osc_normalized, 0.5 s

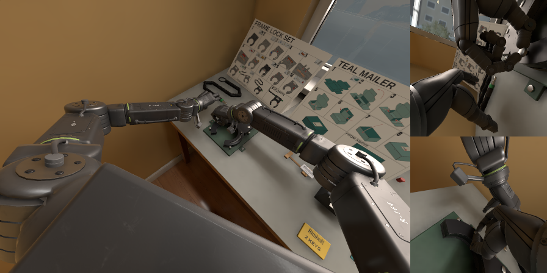R 536 151 817, 9 15 -98, 32 93 17, 1, tips 15 28 91, 16 47 92, 5 38 54, -9 35 48, -18 34 44. L 613 223 836, 61 15 -78, -70 57 -43, 81, tips 13 11 103, 20 -89 104, 6 -90 106, -9 -33 55, -18 -33 50. Base. Camera 118 30 1368, 49 22 -84, 40 -91 0

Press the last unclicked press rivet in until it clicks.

[0.003, 0.005, 0.021, 0.199, 0.041, 0.001, 1.00, 0.000, 0.000, 0.000, 0.000, 0.000, 0.000, 0.000, 0.000, 0.000, 0.000, 0.000, 0.000, 0.000, 0.000, 0.000, 0.000, 0.000, 0.000, 0.000, 0.000, 0.000, -1.00, 0.000, 0.000, 0.000, 0.000, 0.000, 0.000, 0.000, 0.000, 0.000, 0.000, 0.000, 0.000, 0.000, 0.000, 0.000, 0.000, 0.000, 0.000]
